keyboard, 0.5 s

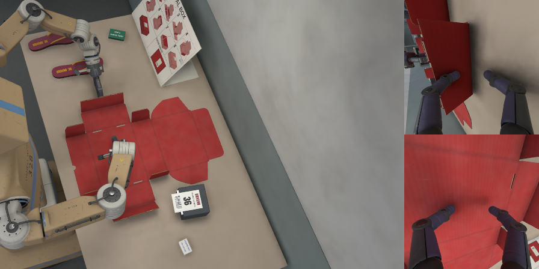R -26 1729 623, -12 94 33, -31 -35 88, 65, tips 0 -40 145, 0 42 147. L -113 1722 869, 26 65 -72, -21 76 61, 46, tips 0 31 146, 0 -31 146. Base. Camera 1760, 18 91 38, 98 -19 0

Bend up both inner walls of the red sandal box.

R> z7 thumb 0 -2 1 L> d14 r5 s39 k4 l1 index 0 -1 1
